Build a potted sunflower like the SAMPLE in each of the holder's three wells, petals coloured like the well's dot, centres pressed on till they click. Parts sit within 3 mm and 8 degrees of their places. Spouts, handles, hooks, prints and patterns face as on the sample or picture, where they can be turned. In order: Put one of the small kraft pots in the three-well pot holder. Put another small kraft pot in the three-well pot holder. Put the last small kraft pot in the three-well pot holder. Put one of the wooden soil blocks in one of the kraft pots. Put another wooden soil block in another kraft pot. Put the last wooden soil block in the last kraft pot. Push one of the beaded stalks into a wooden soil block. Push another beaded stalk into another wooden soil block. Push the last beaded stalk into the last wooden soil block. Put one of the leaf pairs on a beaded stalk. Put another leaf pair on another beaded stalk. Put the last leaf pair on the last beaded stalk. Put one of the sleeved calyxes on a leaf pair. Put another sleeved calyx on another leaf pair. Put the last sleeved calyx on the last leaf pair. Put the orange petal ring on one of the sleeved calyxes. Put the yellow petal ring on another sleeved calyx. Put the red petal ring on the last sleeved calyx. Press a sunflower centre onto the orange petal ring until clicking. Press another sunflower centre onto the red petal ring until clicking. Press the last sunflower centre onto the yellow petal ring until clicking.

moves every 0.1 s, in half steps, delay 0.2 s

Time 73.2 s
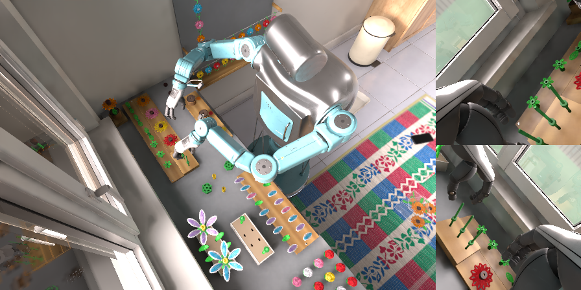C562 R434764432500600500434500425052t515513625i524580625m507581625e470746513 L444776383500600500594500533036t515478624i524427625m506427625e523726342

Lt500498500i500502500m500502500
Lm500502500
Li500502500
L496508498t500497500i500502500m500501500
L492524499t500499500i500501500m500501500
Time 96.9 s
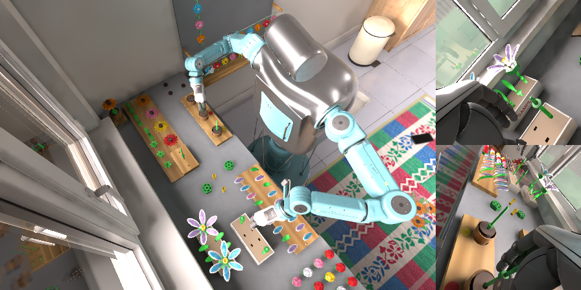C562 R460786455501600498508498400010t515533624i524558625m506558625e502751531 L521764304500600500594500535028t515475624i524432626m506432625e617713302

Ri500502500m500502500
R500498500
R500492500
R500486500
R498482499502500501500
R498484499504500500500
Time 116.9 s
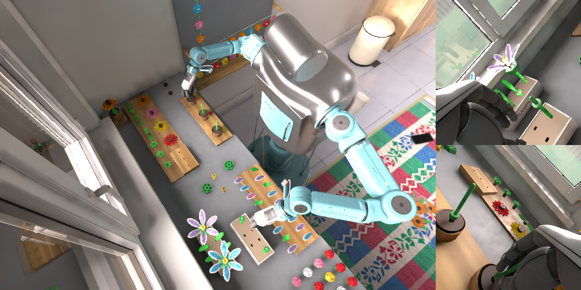C562 R443793481499600500434499425013t515533624i524560625m506562625e521756531 L521764304500600500594500535028t515475624i524432626m506432625e617713302

R500494500m500495499
R500484500m500491499
R500470500m500493499
R498452499
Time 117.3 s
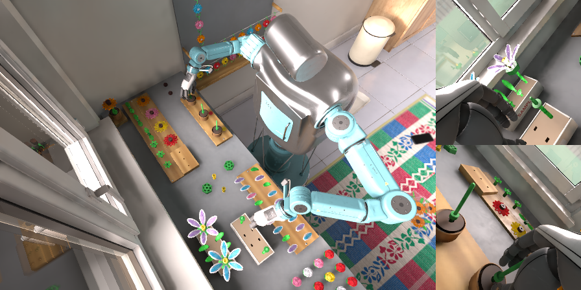C562 R443793481500600500434500425030t515526624i524568625m506574626e520755531 L521764304500600500594500535028t515475624i524432626m506432625e617713302

R499438497
R501432498
R496434498
R472442488500502500500
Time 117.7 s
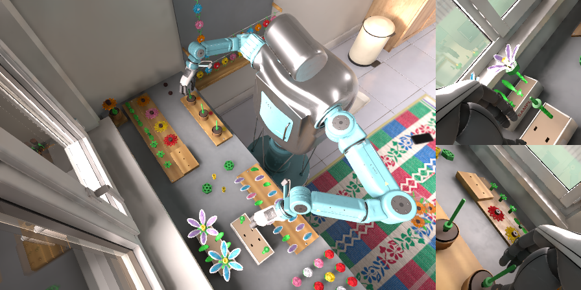C562 R443782480500600500434500425028t515526624i524568625m506569625e517752534 L521764304500600500594500535028t515475624i524432626m506432625e617713302

R445456477500504500500
R420484468500508500500
R405512462500510500500
R402530460500510500500
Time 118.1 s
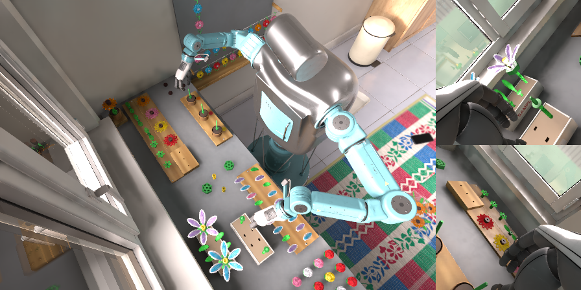C562 R435771477500600500433500426028t515526624i524568625m506569625e502746534 L521764304500600500594500535028t515475624i524432626m506432625e617713302

R402538460500512500500
R402542460499512502500
R403542463499514502500e425486457
R403544463499514502500e433518437
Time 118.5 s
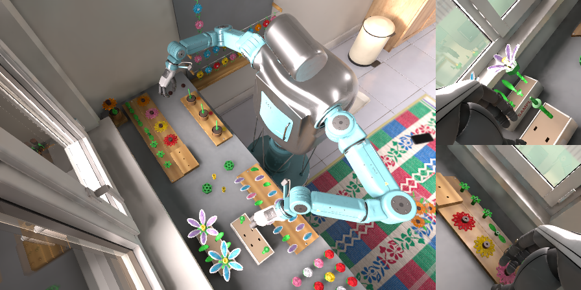C562 R414777469501600501427501432028t515526624i524568625m506569625e483738530 L521764304500600500594500535028t515475624i524432626m506432625e617713302

R402544460498512504500e441542419
R402546459498510504500
R405548457499510502500
R407552458499508502500
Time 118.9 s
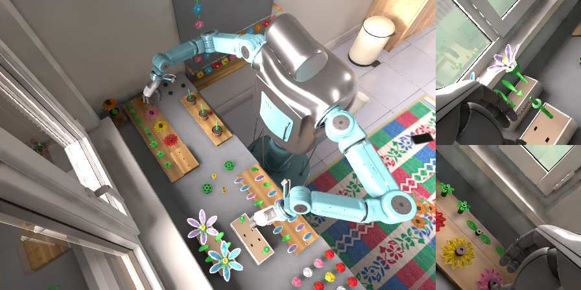C562 R394786461501600500421501439028t515526624i524568625m506569625e470744514 L521764304500600500594500535028t515475624i524432626m506432625e617713302

R415554460499506502500
R438552467
R460544476
R481528488
